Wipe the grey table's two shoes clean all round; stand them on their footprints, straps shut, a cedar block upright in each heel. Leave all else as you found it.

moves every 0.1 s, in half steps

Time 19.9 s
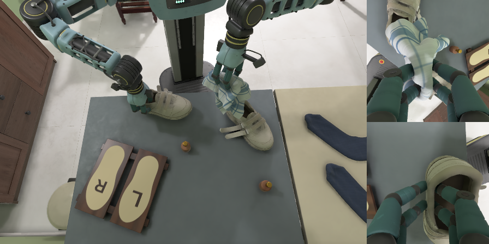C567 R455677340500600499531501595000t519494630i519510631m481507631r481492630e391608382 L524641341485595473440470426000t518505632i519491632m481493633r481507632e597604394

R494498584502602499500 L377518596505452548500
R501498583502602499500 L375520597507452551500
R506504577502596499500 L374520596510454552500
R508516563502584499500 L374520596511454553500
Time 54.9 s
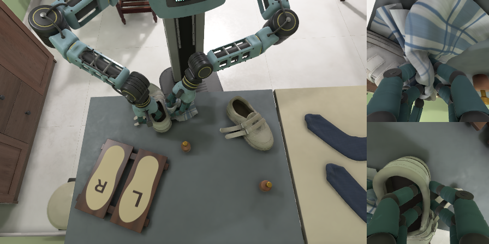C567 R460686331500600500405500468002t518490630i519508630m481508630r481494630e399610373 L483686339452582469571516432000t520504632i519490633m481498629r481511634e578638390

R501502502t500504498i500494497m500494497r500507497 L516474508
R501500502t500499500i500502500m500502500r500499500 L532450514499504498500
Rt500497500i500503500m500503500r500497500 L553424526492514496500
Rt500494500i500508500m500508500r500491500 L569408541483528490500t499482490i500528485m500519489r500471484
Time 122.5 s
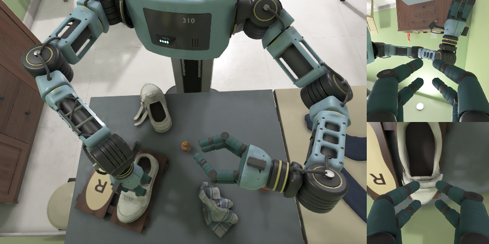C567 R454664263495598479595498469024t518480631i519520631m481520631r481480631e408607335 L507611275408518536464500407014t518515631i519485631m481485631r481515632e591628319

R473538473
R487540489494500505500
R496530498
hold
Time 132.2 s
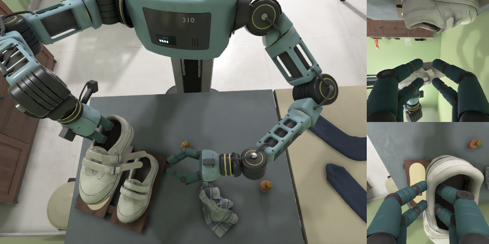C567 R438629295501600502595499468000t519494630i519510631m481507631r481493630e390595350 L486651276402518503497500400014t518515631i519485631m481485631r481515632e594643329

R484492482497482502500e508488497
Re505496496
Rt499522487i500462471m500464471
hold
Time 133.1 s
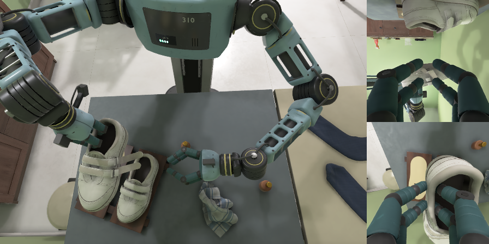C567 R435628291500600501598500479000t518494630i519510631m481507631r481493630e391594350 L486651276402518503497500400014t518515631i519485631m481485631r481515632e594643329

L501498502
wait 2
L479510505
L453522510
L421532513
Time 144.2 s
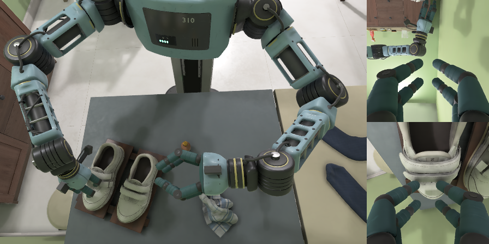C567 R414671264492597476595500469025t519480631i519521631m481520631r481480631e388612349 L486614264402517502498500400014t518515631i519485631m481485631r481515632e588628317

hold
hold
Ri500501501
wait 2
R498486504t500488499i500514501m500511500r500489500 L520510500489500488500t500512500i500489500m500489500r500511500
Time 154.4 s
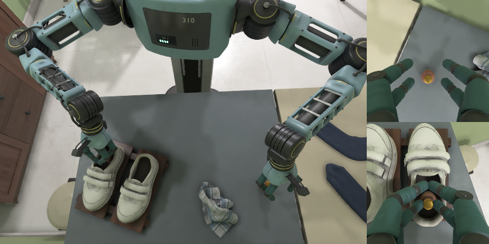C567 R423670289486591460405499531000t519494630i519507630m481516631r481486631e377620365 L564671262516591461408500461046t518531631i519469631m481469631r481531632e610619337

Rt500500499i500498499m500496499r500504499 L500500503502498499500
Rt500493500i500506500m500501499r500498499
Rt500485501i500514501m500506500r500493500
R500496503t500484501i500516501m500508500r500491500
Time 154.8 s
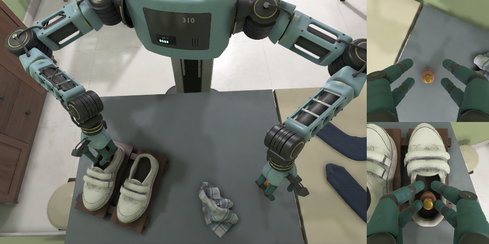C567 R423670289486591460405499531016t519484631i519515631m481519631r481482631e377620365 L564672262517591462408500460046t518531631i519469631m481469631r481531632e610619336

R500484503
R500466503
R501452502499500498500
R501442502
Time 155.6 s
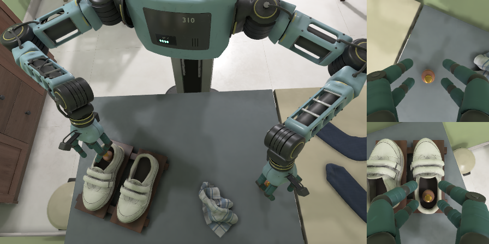C567 R423655289487590459405500531032t519476631i519524631m481524631r481476631e376616365 L564672262517591462408500460046t518531631i519469631m481469631r481531632e610619336

hold
hold
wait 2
L501498504497502500500
hold
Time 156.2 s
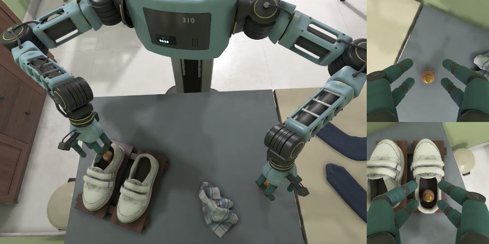C567 R423655289487591459405500531032t519476631i519524631m481524631r481476631e376616365 L564672262517591461408500461046t518531631i519469631m481469631r481531632e610619336

hold
L500500503500500500500
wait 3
L500498500
hold
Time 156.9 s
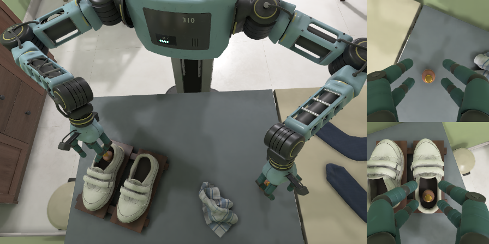C567 R423655289487591460405500531032t519476631i519524631m481524631r481476631e376616365 L564672262517590461408500461046t518531631i519469631m481469631r481531632e610619337

hold
L500498500
hold
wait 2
L500512503501498502500t500495500i500505500m500505500r500494500
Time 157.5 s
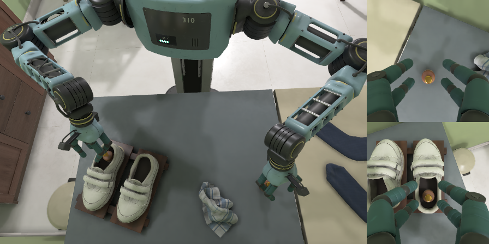C567 R423655289487591460405500531032t519476631i519524631m481524631r481476631e376616365 L564672262517590461408500461046t518531631i519469631m481469631r481531632e610619337

L498524504
L498534504t500495500i500505500m500506500r500494500
L500534503t500495500i500505500m500506500r500494500
L500532503t500494500i500505500m500506500r500494500
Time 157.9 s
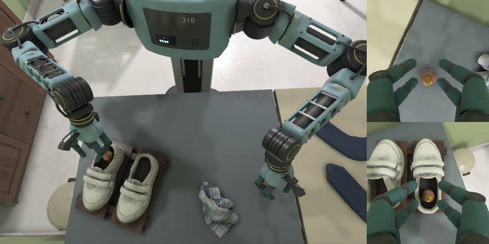C567 R423655289487591460405500531032t519476631i519524631m481524631r481476631e376616365 L564677262516591462408500460033t518524631i519475631m481476631r481524632e610620336

L500530503t500495500i500505500m500506500r500494500
L500520503t500494500i500505500m500506500r500494500
Lt500494500i500505500m500506500r500494500
Lt500494500i500505500m500506500r500494500
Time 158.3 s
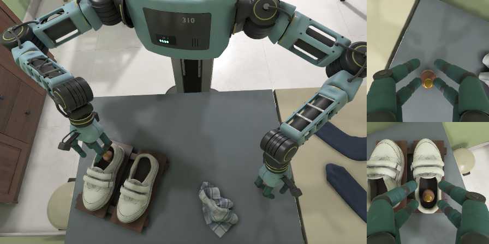C567 R423655289487591460405500531032t519476631i519524631m481524631r481476631e376616365 L564681262516591462408500460019t518516631i519481631m481483631r481517632e609621336

Lt500494500i500505500m500506500r500494500
Lt500494500i500505500m500506500
Lt500494500i500505500m500501499r500499499
Lt500494500i500505500
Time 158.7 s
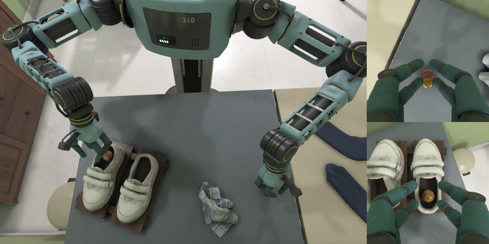C567 R423655289487591459405500531032t519476631i519524631m481524631r481476631e376616365 L564681262516591462408500460006t518509631i519487631m481485632r481516632e609621336

Lt500494500i500505500m500500499
Li500505500
Li500505500
Li500505500
Lt500497499i500503499m500504499r500496499
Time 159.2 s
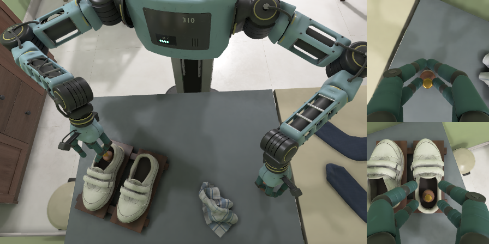C567 R423655289487591459405500531032t519476631i519524631m481524631r481476631e376616365 L564681262516591462408500460000t518505632i519491632m481484631r481516632e610621336

Lt500495498i500505497m500506498r500493498
Lm500506498
R499496513504500499500 L501484502r500494498
R496492532512500496500 L501458502
R495484561521500492500e490482520 L500418500
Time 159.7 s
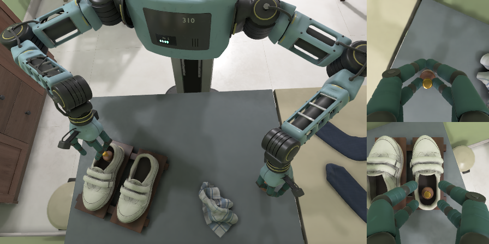C567 R423655292488592463405500531032t519476631i519524631m481524631r481476631e376616365 L564677262516591462408500460000t518504631i519491631m481485631r481514631e610621336

R490478589533500488500 L498382501e503470498
R490474609541500485500 L488358504500502500500t500497498i500505498
R487472618547500483500 L471352508502506499500
R489476611544500486500 L435380512503512500500i500504498
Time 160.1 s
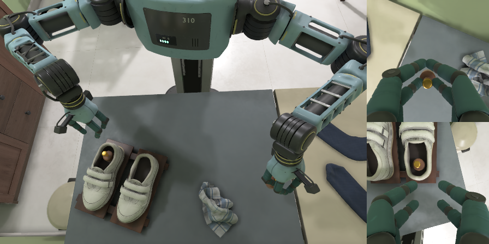C567 R422651310496599485405501531032t519476631i519524631m481524631r481476631e373612372 L562654262516591461408499462000t518504631i519491631m481485631r481514631e610616335

R491480593538500487500 L392426518503520500500t500498499
R492486565529500492500 L357468524503528500500
R496492535 L342490528503532500500
R499496516 L337496531503532500500
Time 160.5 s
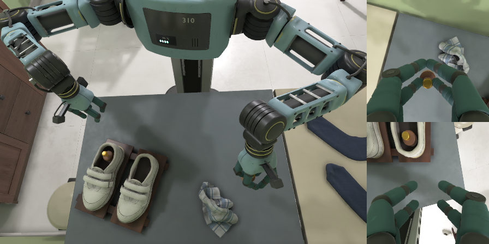C567 R420648320500600499405500531032t519476631i519524631m481524631r481476631e371612377 L542648265510591461403500474000t518504631i519491631m481485631r481514631e600615324

L337498531503532500500
L337500531501532502500
R500498503 L337500531501532502500
L337498531498532501500
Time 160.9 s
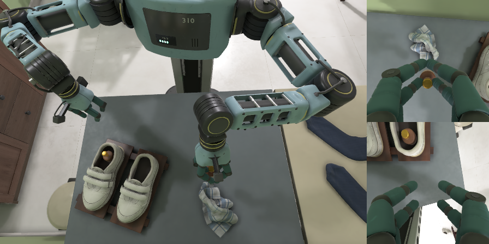C567 R420648321500600500405500531032t519476631i519524631m481524631r481476631e371612377 L510648270502592461400500495000t518504631i519491631m481485631r481514631e583616312

L337498531498532501500
L339498530497534502500
L339500530497534502500
L341500529497532502500
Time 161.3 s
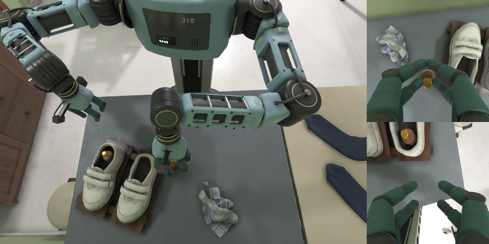C567 R420648321500600500405500531032t519476631i519524631m481524631r481476631e371612377 L482648274495592460401501514000t518504631i519491631m481485631r481514631e562615306

L342500528497532502500
L361506526497528502500i500503498
L394516520497522502500t500498499
L433518514497514502500
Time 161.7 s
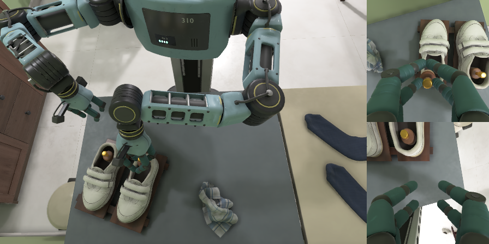C567 R420648321500600500405500531032t519476631i519524631m481524631r481476631e371612377 L461649278490591460404501528000t518504631i519491630m481485631r481514631e542614306

L469514505498508504500
hold
hold
hold
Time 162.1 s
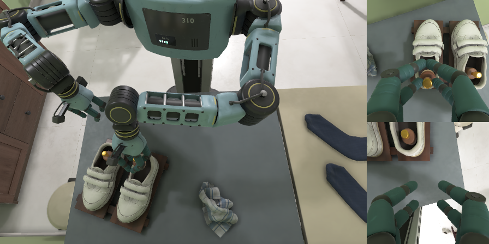C567 R420648321500600500405500531032t519476631i519524631m481524631r481476631e371612377 L456651278487591460405500531000t518504631i519491630m481485631r481514631e539614306

hold
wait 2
R504500502 L506498501
hold
hold
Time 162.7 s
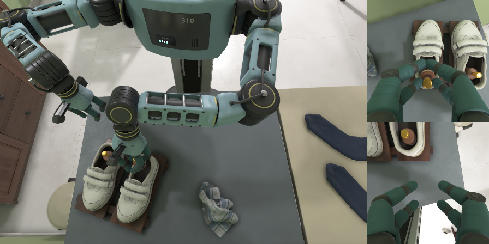C567 R420648321500600500405500531032t519476631i519524631m481524631r481476631e371612377 L457651278487591460405500531000t518504631i519491630m481485631r481514631e539614306

hold
hold
L503518500
L503536500
R503498500 L503554500
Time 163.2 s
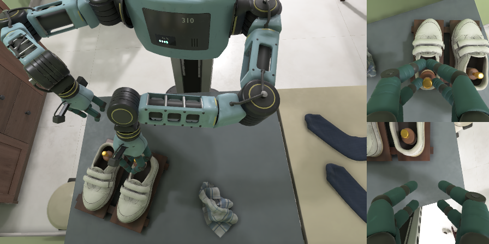C567 R420648321500600500405500531032t519476631i519524631m481524631r481476631e371612377 L457654278487591460405500531000t518504631i519491630m481485631r481514631e539616306

L503558500
L504558502
L504556502
L502546503
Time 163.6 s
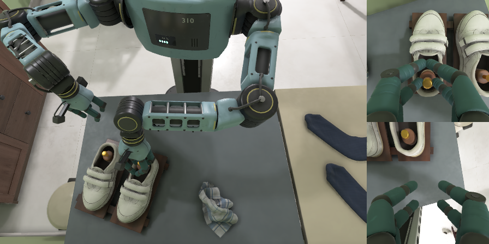C567 R420648321500600500405500531032t519476631i519524631m481524631r481476631e371612376 L457664278487591460405500531000t518504631i519491630m481485631r481514631e540620306

L501534502
L501524502
L501520502
L504514502t500499499
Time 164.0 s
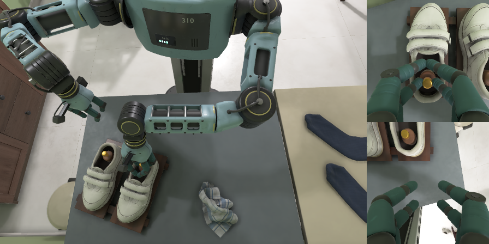C567 R420648321500600500405500531032t519476631i519524631m481524631r481476631e371612376 L457669278487591460405500531000t518504631i519491630m481485631r481514631e540623307

hold
hold
hold
R487488507 Li500503499r500495498
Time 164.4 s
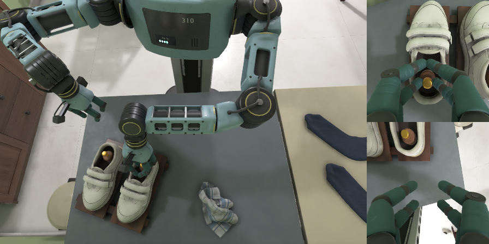C567 R420648321500600500405500531032t519476631i519524631m481524631r481476631e371612376 L457670278487591460405500531000t518504630i519491630m481485631r481514631e541623307

R470476509 Lt500504500i500498500m500502499r500498499
R448462513 Lt500514501i500490501m500496500r500505500
R436454517 L501494502t500520501i500484501m500492500r500509500
R437454516 L501480502m500492500r500509500
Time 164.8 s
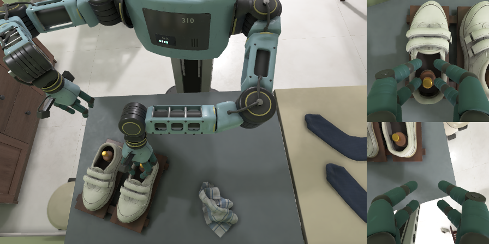C567 R411642323501600500405501531032t519476631i519524631m481524631r481476631e370610382 L457670278487591460405500531024t518520631i519480631m481480631r481520631e540623307

R449460515 L501462502i500492500r500506500
R470474509 L502446503
L506434508
L521416519498500501500
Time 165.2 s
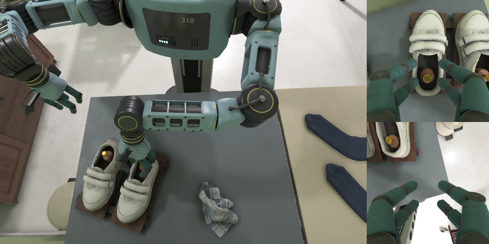C567 R406638324501600500405501531032t519476631i519524631m481524631r481476631e369610386 L457661279487591460405500531034t518525631i519475631m481476631r481524631e540619306

R501498502 L540402535t500499500i500501500
L561398554
L574404568
L572422566
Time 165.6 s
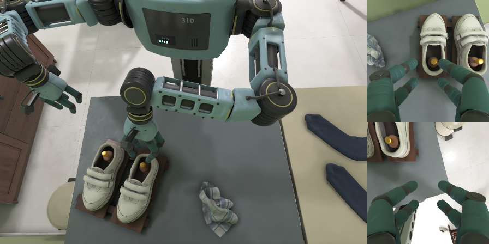C567 R406638324500600500405500531032t519476631i519524631m481524631r481476631e369609386 L466644288486590459405499532032t518524631i519476631m481476631r481524631e547613305

L560440553e539460499
L538466532e523464501
L519484516
hold
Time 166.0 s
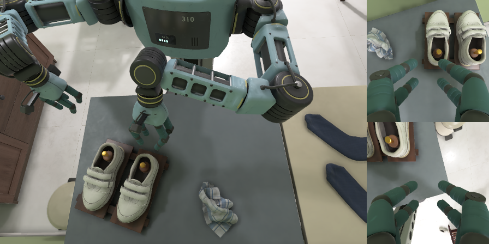C567 R406638324500600500405500531032t519476631i519524631m481524631r481476631e369609386 L472638293486590459405500531032t518524631i519476631m481476631r481524631e553607305

hold
hold
hold
hold
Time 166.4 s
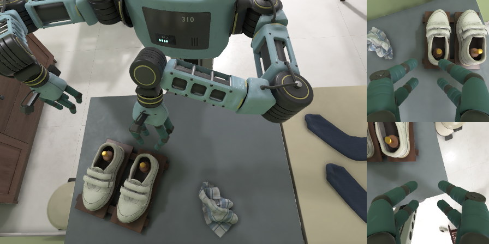C567 R406638324500600500405500531032t519476631i519524631m481524631r481476631e369609386 L472638293486590459405500531032t518524631i519476631m481476631r481524631e553607305

hold
hold
hold
hold
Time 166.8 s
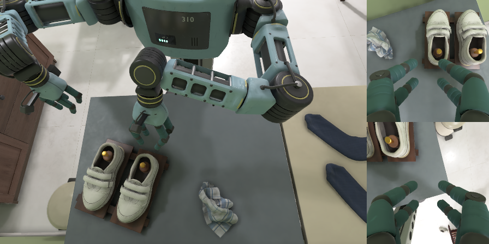C567 R406638324500600500405500531032t519476631i519524631m481524631r481476631e369609386 L472638293486590459405500531032t518524631i519476631m481476631r481524631e553607305

done
